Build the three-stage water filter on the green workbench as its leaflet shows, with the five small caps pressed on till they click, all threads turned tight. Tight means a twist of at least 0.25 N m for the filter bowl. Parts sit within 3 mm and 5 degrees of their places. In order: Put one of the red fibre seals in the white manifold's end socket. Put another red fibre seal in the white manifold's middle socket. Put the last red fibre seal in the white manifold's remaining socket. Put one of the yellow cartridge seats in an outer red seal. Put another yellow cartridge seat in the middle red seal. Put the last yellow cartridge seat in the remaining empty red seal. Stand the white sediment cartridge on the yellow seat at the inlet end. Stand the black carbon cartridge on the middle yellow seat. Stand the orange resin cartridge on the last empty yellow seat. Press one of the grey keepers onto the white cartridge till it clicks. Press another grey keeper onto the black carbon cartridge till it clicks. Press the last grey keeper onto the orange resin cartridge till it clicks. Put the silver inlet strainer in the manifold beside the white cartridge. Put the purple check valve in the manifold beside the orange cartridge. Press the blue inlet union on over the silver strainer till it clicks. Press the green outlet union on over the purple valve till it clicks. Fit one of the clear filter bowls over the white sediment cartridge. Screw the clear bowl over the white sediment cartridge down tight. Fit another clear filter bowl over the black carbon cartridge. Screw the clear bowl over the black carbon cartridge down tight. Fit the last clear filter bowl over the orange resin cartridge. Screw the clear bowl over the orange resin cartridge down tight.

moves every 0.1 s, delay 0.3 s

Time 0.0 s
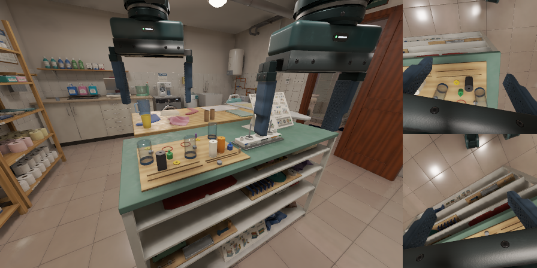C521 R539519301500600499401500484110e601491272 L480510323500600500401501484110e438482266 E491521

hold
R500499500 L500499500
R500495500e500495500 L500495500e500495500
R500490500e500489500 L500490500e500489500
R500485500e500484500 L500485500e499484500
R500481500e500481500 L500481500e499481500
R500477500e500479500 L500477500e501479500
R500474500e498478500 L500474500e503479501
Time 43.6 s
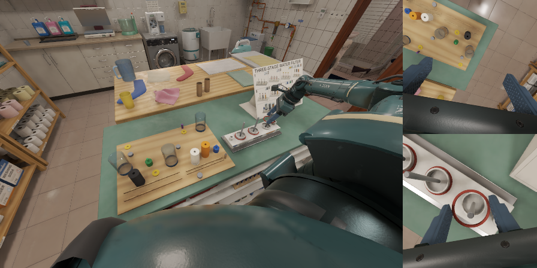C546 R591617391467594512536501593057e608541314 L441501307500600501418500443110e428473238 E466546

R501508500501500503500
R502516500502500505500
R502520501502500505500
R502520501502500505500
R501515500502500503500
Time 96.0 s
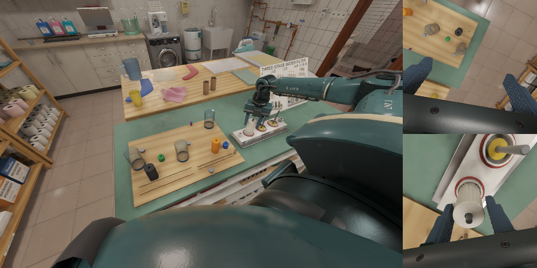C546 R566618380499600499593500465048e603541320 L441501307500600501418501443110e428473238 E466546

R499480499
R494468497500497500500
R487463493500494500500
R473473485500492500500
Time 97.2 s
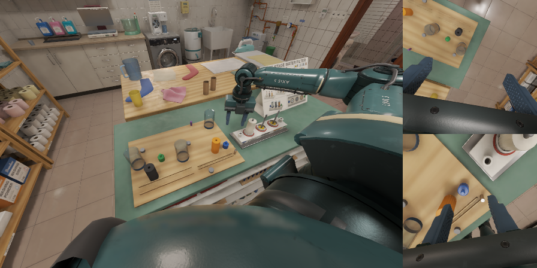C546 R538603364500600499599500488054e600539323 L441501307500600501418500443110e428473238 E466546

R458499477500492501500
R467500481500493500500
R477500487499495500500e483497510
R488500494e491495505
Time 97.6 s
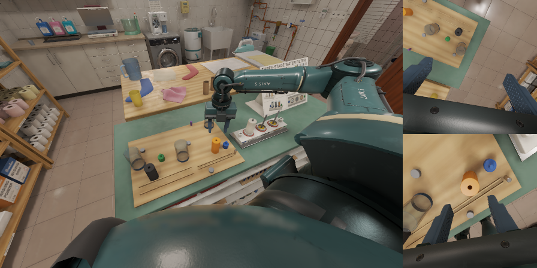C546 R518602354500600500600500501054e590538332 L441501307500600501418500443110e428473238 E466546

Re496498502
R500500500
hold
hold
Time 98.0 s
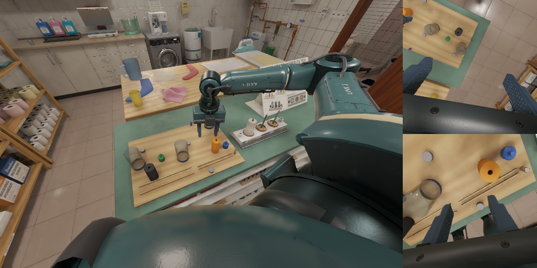C546 R509602349500600499600500507054e582537337 L441501307500600501418500443110e428473238 E466546

B501504500
B503512500
B505521501
B506527501
B506530501
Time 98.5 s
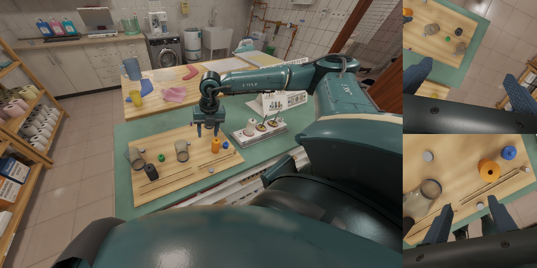C546 R509603349500600499600500507054e581537337 L441501307500600501418500443110e428473238 E466546

B506529501
B505525501
B504519501
B503511500
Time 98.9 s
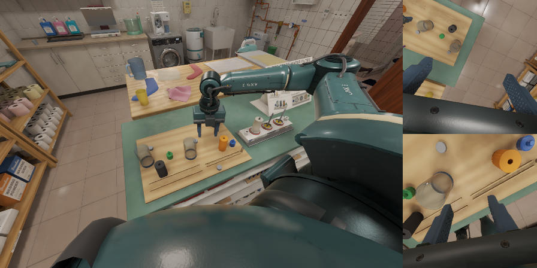C546 R509603349500600499600500507054e580537336 L441502307500600501418501443110e427473237 E466546

hold
hold
hold
hold
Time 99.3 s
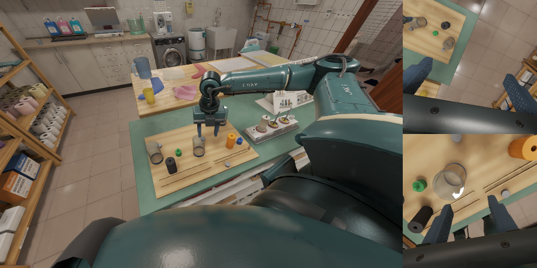C546 R510603349500600499600500507054e582537337 L441502307500600501418501443110e429473238 E466546

hold
hold
hold
R489504493500497500500
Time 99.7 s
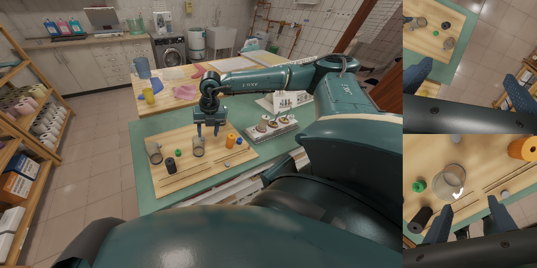C546 R509603349500600499600500507054e582537337 L441502307500600501418500443110e428473238 E466546

R475508486500495500500
R463512480500492500500
R458513477500491500500
R455514475501490500500
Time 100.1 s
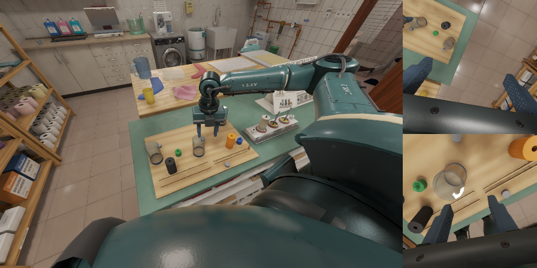C546 R506604347500600499600500510054e577538339 L441501307500600501418500443110e428473238 E466546

R455515474501490500500e450503511
R457514475500490500500
R460512478500491501500
R469510482500493501500
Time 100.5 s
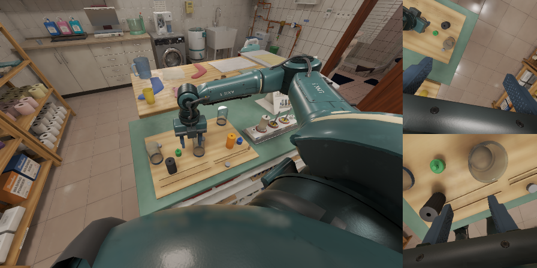C546 R488610338500600500597500523054e557540345 L441501307500600501418500443110e428473238 E466546

R478507487500495500500
R489504493
R496501498
R500500500500500501500
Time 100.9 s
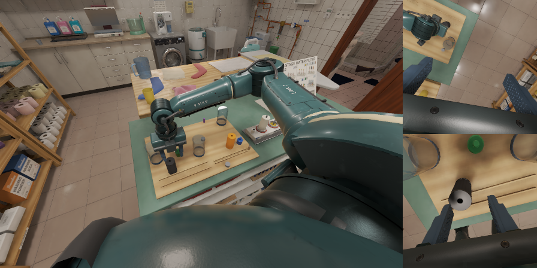C546 R473614329500600500594500535054e542543345 L441501307500600501418500443110e428473238 E466546

hold
R500502501
R500510502
R501518503
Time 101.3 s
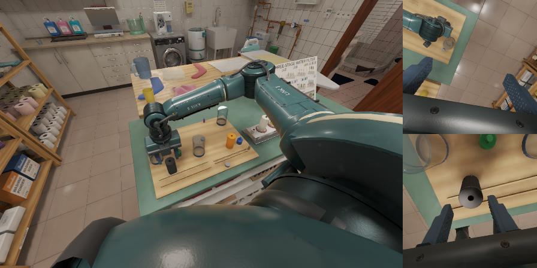C546 R471615328500600500593500536054e541543345 L441501307500600501418500443110e428473238 E466546

R501521503500499500500
R500520502
R500515501
R500510500
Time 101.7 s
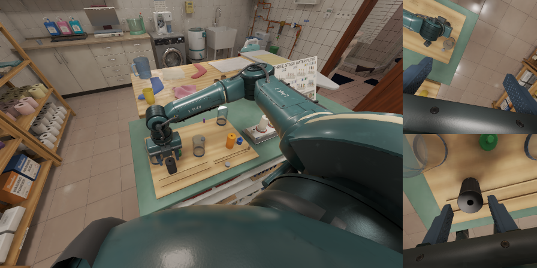C546 R471619329500600500593500536054e541545345 L441501307500600501418501443110e428473238 E466546

hold
hold
hold
R500500500500500500479
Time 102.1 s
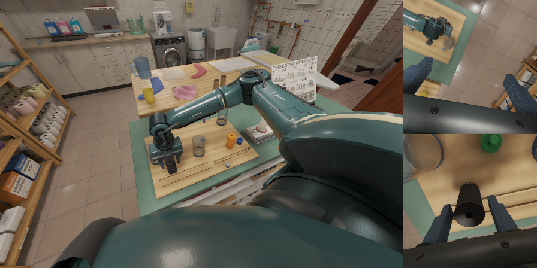C546 R471626329500600500593500537054e540549345 L441501307500600501418501443110e428473238 E466546

hold
hold
hold
hold
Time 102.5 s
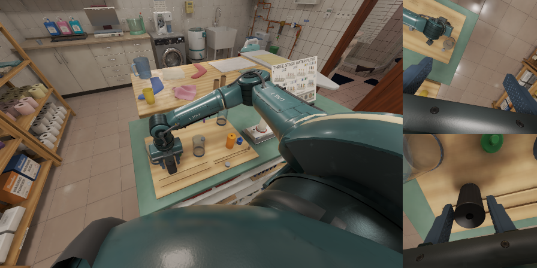C546 R471626329500600500593500537047e540549345 L441501307500600501418501443110e428473238 E466546

hold
R500500500500500500496
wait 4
R501492500
R501481500
R504467502500501500500
R508457504
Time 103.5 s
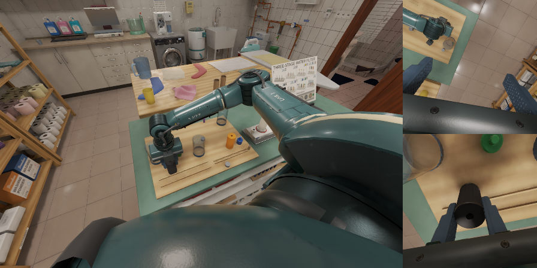C546 R471626329500600500593500537037e540549345 L441501307500600501418501443110e428473238 E466546

R516454509500502500500e522475502
R523456512500503500500e529475500 Le499500500
R532463517500505499500
R539471520499505499500
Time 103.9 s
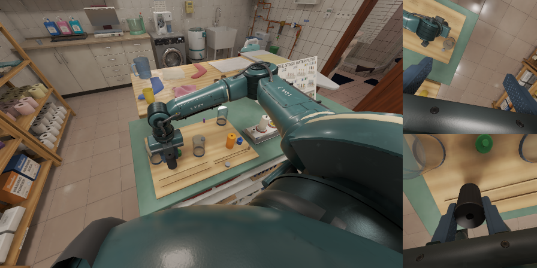C546 R474611330500600500593500536037e546540346 L441502307500600501418501443110e428473238 E466546

R544481523499505500500
R547489524500505500500
R548494524500505499500
R548496524500505499500
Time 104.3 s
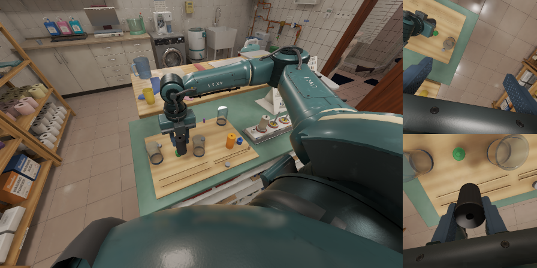C546 R488596338500600500596500529037e565534343 L441502307500600501418501443110e428474238 E466546

R548498525500505500500
R548498525501505500500
R548498525500505500500
R548498525500505499500
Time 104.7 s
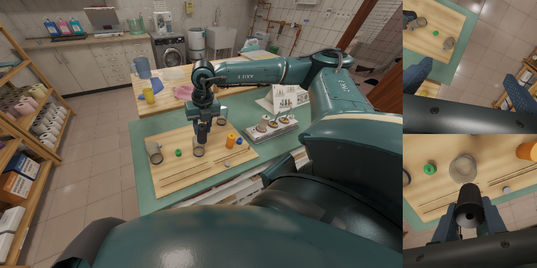C546 R506594346500600499597500523037e580535338 L441502307500600501418501443110e428474238 E466546

R548498525500505499500
R548498525501505500500
R549498525501505500500
R549498525500505499500
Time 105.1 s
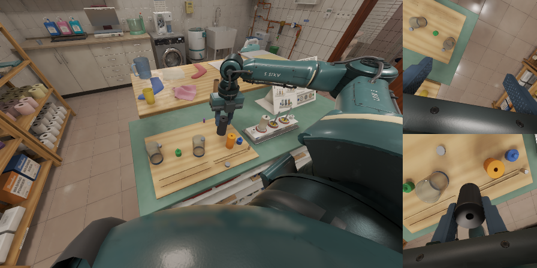C546 R527593357500600499599501516037e595537328 L441502307500600501418501443110e428474238 E466546

R548498525500505499500
R548498524500504499500
R548498524501504500500
R549498525501505500500
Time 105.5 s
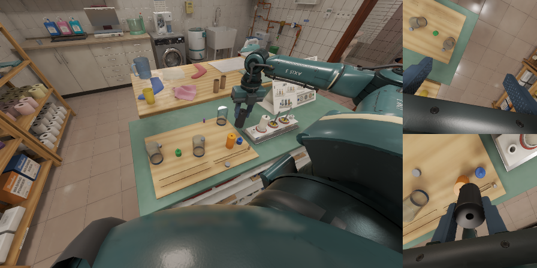C546 R548592367500600499600500508037e604539319 L441502307500600501418501443110e428474238 E466546

R549498525500505499500
R548498524500505499500
R547498524501505499500
R548498524501505499500
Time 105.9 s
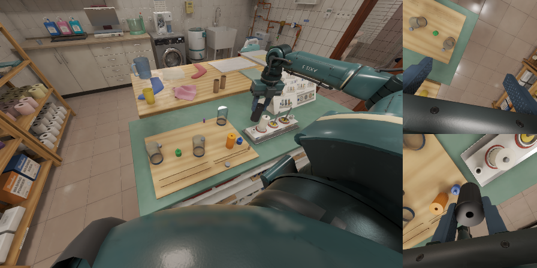C546 R572591379499600499600501501037e608539314 L441502307500600501418501443110e428474238 E466546

R546498524500504500500
R542498522500504500500
R533499518501504499500
R523500513
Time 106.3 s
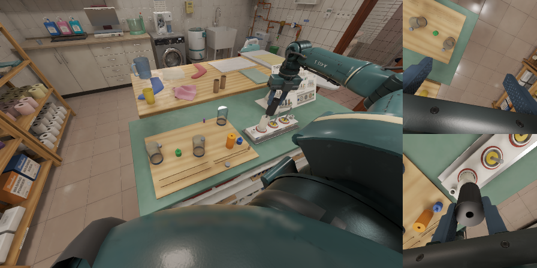C546 R590591388500600499600500494037e607539316 L441502307500600501418501443110e428474238 E466546

R511500507e494496506 Le500500501
hold
hold
R500500499
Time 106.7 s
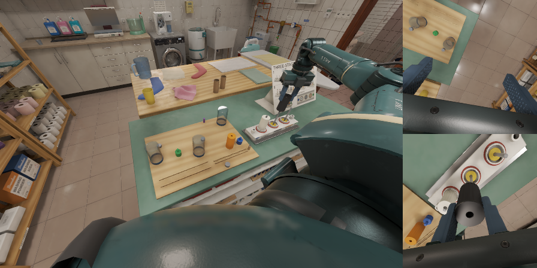C546 R605590395499600499599501489037e602539321 L441502307500600501418501443110e428473238 E466546

R500501500
R498505500
R497510500499500500500
R498510500
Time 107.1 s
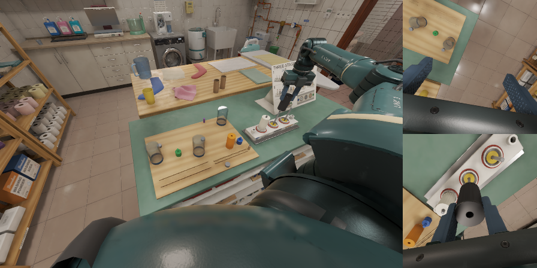C546 R606591395500600500599500489037e602538321 L441502307500600501418500443110e428474238 E466546

R499507501
R500505500
R500505500
hold
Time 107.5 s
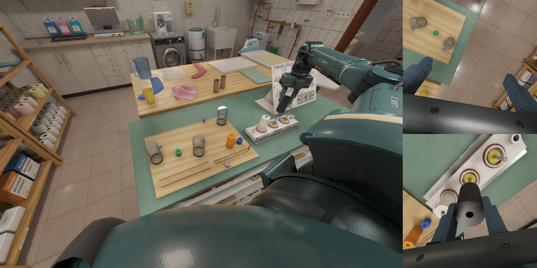C546 R605594395500600499599500489037e602538322 L441502307500600501418500443110e428474238 E466546

R500501500
hold
hold
R500511499
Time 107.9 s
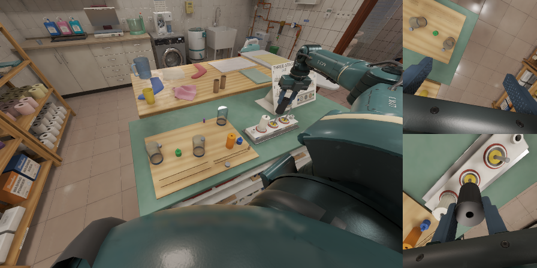C546 R605596396500600499599500489037e602539322 L441502307500600501418500443110e428474238 E466546

R500523499
R500530500
R500530500
R500530499
R500527499
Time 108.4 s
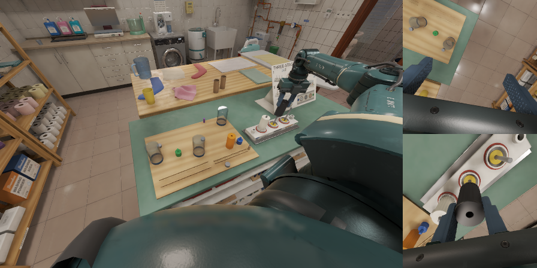C546 R605601395500600499599500489037e602539322 L441502307500600501418501443110e428474238 E466546

R500520499
R500513499500500500511
R500506499
hold
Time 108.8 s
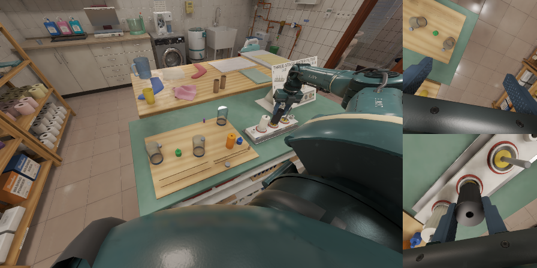C546 R605614395500600499599500489037e600542323 L441502307500600501418501443110e428474238 E466546

hold
R500498500
R500491500
R499482498
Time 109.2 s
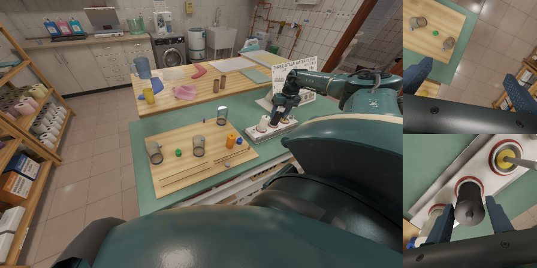C546 R605617395500600499599500489048e599542324 L441502307500600501418501443110e428474238 E466546

R499472490500497500500
R497467481500494500500
R491475470500493500500
R483489462500492500500
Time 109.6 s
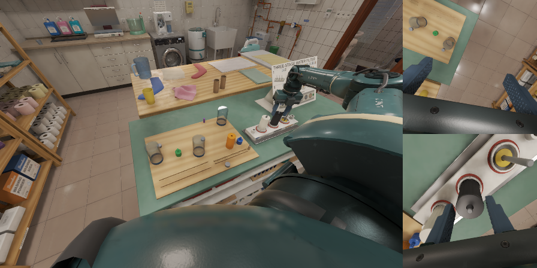C546 R605610393500600499600500491048e603541321 L441502307500600501418500443110e428474238 E466546

R470498465499492500500
R459500472499492500506e508502486
R453501479499492501500e502503495
R451501483499493501500e498501502
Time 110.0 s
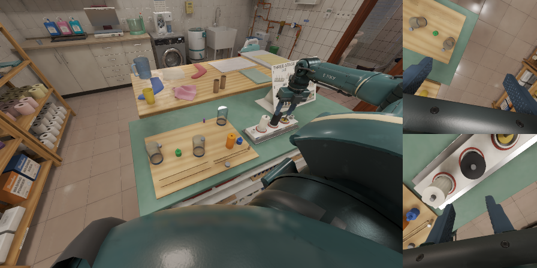C546 R599603381501600500600499501048e611540310 L441502307500600501418500443110e428474238 E466546

R450501486499493501500e494499509
R449501488500492500500e491499513
R449502488500492500500
R450503488500492501500
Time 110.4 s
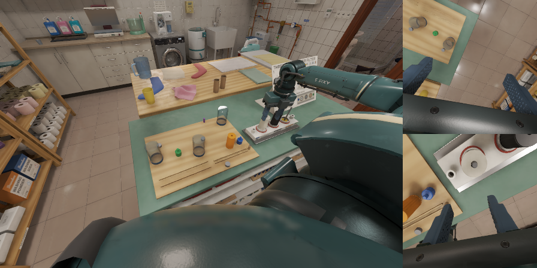C546 R580603373501600500599499512054e613540307 L441501307500600500418500443110e428474238 E466546

R451506489500492501500
R452509489500492501500
R457516490499492500500
R464522492500493500500
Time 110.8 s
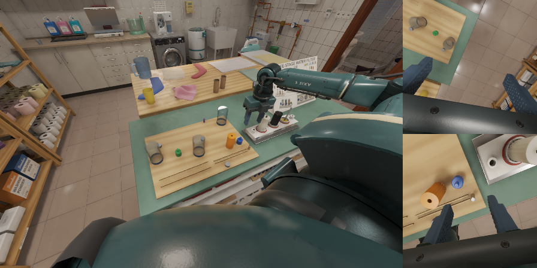C546 R556604368501600500597499525054e607540316 L441501307500600501418500443110e428474238 E466546

R477523494500495500500e486501515
R490519497e493500508
R497511500500499501500e497499504
R499504500
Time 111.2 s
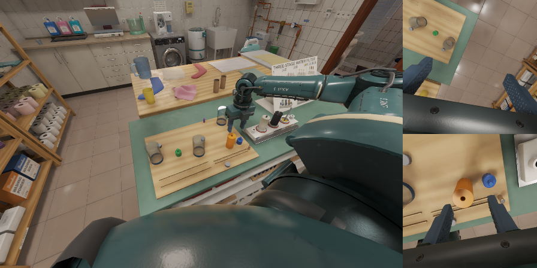C546 R541611364501600500594499535054e601541322 L441501307500600501418500443110e428474238 E466546

hold
hold
R500509498
R500518496
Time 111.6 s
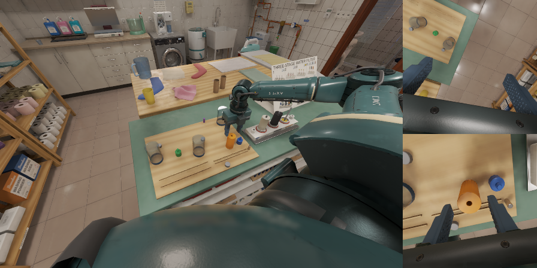C546 R539616364500600500593500536054e599541325 L441501307500600501418501443110e428474238 E466546

R501521496
R500519498
R500514500500500500500
R500510500
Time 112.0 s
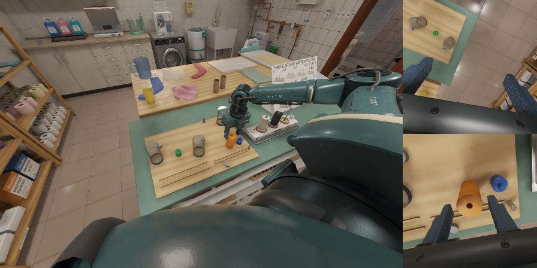C546 R539620363500600500593500536054e598541325 L441502307500600501418501443110e428474238 E466546

hold
hold
R500500500
R500500500500500500479
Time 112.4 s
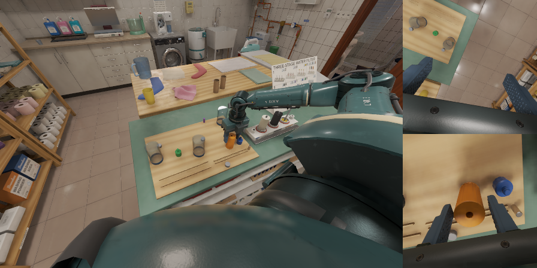C546 R539626363500600500593500536054e597542326 L441502307500600501418500443110e428474238 E466546

hold
hold
hold
hold
hold
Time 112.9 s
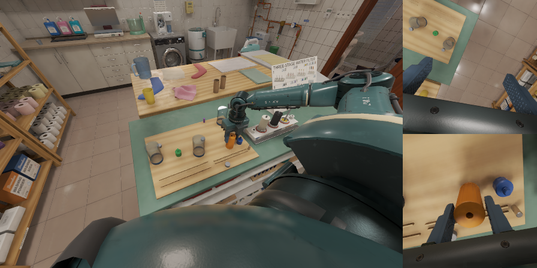C546 R539626363500600500593500536041e597542326 L441502307500600501418500443110e428474238 E466546

R500500500500500500493
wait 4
R500491500
R500480500
R501466501
R504455503500501500500
R510450506500502500500
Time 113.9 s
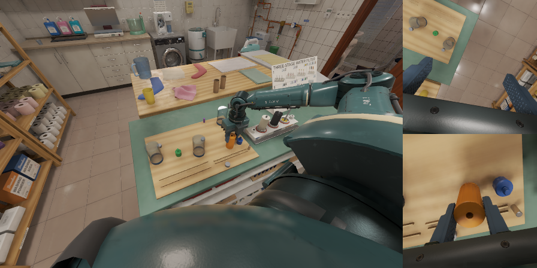C546 R540625363501600500593500536040e597542326 L441502307500600501418500443110e428474238 E466546

R517451509499504500500
R527457514499507500500
R535464519500511499500
R542475523500512499500
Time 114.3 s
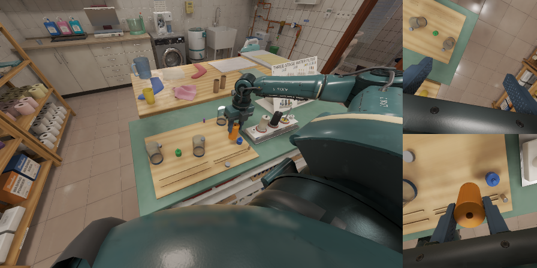C546 R542607364500600500594500535040e601540322 L441502307500600501418501443110e428474238 E466546

R545484525500512500500
R548493526500511500500
R549498526500510499500
R549500526501510499500
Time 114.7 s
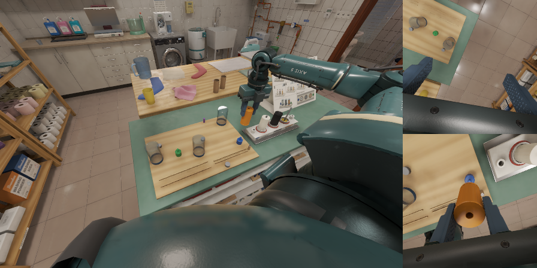C546 R556592371500600499598500521040e606539317 L441502307500600501418501443110e428474238 E466546

R548500526501510499500
R547500525501510499500
R543500523500509499500
R535501518500508499500
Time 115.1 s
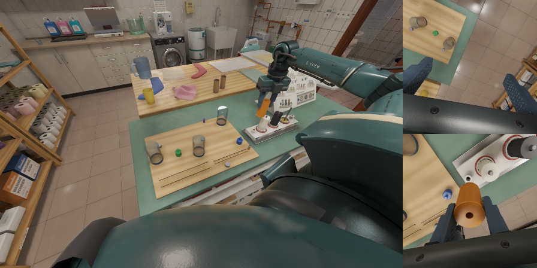C546 R577590382500600499600500505040e607539315 L441502307500600501418501443110e428474238 E466546

R524501513501505499500
R512501507501502499500
hold
R500500501
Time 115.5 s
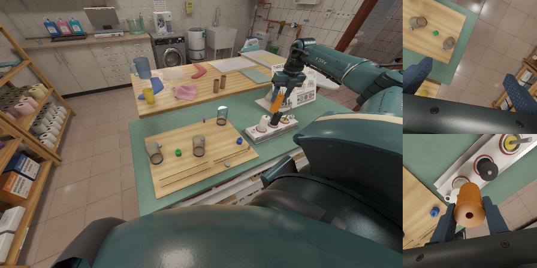C546 R595590391500600498600500492040e604539319 L441502307500600501418501443110e428474238 E466546

hold
hold
hold
hold
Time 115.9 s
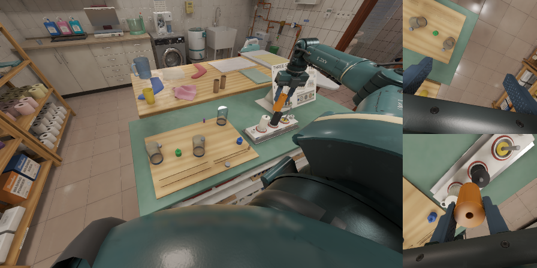C546 R598590393501600499599499490040e604539320 L441502307500600501418501443110e428474238 E466546

R499500500
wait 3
B500498500
B498493500
B497485500
B495478500
B494472500
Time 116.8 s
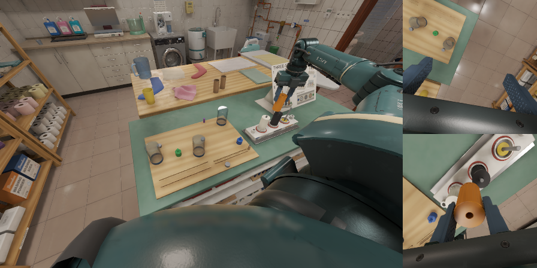C546 R598590393501600499599499490040e604539320 L441502307500600501418501443110e428474238 E466546

B493469500
R500500500 B493467500
B493468500
B494470500
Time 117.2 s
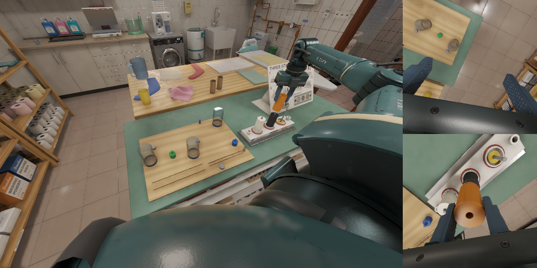C546 R598590393501600499599499490040e604539320 L441502307500600501418501443110e428474238 E466546

B495474500
B496480501
R499499500 B497488501
hold
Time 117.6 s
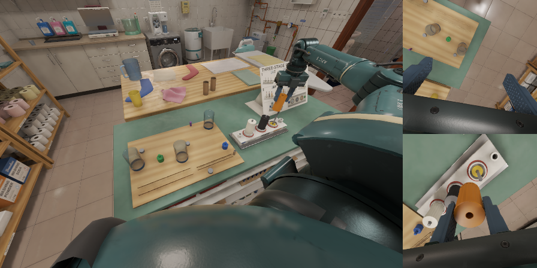C546 R598591393500600499599500490040e603539320 L441501307500600501418500443110e428474238 E466546

hold
hold
hold
hold
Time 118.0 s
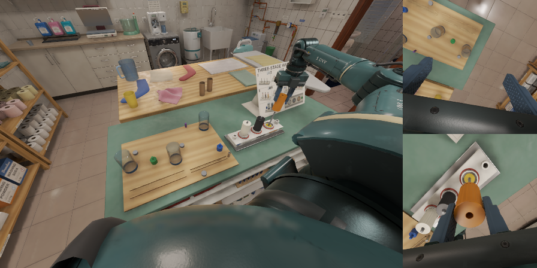C546 R598591393500600499599500490040e603539320 L441501307500600500418500443110e428474238 E466546

hold
hold
hold
R501507500
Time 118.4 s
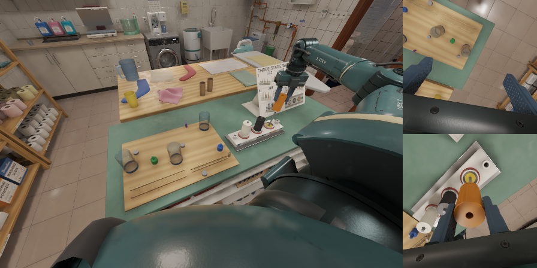C546 R598590393501600499599499490040e603539320 L441502307500600501418500443110e428474238 E466546

R503513500500500501500
R502512499
R501508499
R500506500
